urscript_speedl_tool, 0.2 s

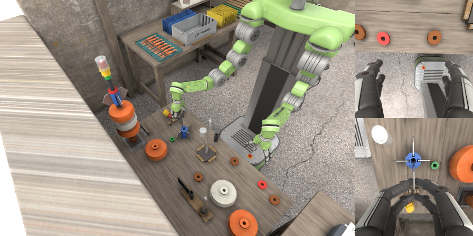R -51 1062 888, -2 100 -1, -76 -2 -65, 0, tips 18 -6 147, 18 8 147, -18 6 145, -18 -5 146. L 417 1076 605, 0 100 0, -62 0 78, 126, tips 18 74 147, 18 -74 147, -18 -74 147, -18 74 147. Base. Camera 1235, -4 77 64, 100 6 0

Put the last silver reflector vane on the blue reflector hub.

speedl(in_tool([-0.004, 0.004, 0.036, 0.01, 0.00, -0.04]), a=5) # right
rq_move(254) # right
set_thumb([0.000, 0.000, 0.000]) # right
set_index([0.000, 0.000, 0.000]) # right
set_middle([0.000, 0.000, 0.000]) # right
set_ring([0.000, 0.000, 0.000]) # right
speedl(in_tool([0.000, 0.000, 0.000, 0.00, 0.00, 0.00]), a=5) # left
rq_move(0) # left
set_thumb([0.000, 0.000, 0.000]) # left
set_index([0.000, 0.000, 0.000]) # left
set_middle([0.000, 0.000, 0.000]) # left
set_ring([0.000, 0.000, 0.000]) # left
set_base([0.000, 0.000, 0.00])
